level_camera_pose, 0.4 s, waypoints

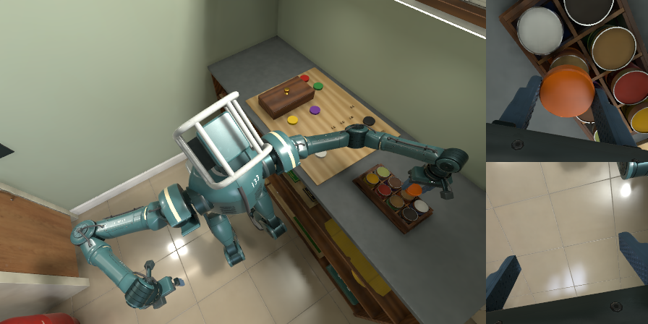R -371 914 0, -1 100 0, 86 1 50, 110. L 590 847 349, 1 100 -1, -97 1 26, 56. Base. Camera 947, -8 86 51, 100 10 0
R407729250499600500586501550110 L648712337501600499403501526056 B500500500

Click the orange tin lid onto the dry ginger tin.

L647713337500600495403501526042
